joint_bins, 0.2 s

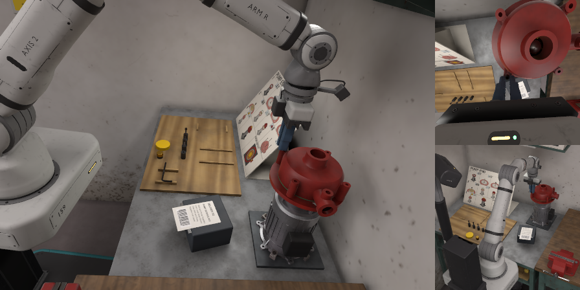R joints -9 35 79 0 66 4, 665 96 293, 0 0 -100, 8 -100 0, 8. Torso joints 476. Base. Camera 507 -429 637, 1 82 -58, 99 7 11

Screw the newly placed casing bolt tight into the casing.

127 129 128 128 128 201 0 128 128 128 128
